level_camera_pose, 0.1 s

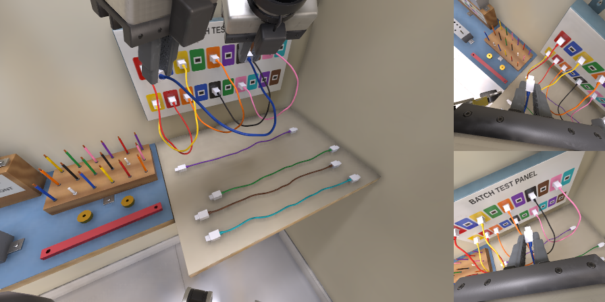R 42 106 356, -10 71 70, 99 -1 16, 15. L -96 95 250, -40 85 34, 58 -5 81, 15. Base. Head 9 46. Camera 396, 0 71 70, 100 0 0
R510526339490571570599499516015 L476524313460585534558495581015 B500500500 E500500

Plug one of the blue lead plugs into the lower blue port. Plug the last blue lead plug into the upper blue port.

R500528345481572566596499529000 L472523316461584539567497574000 E499499
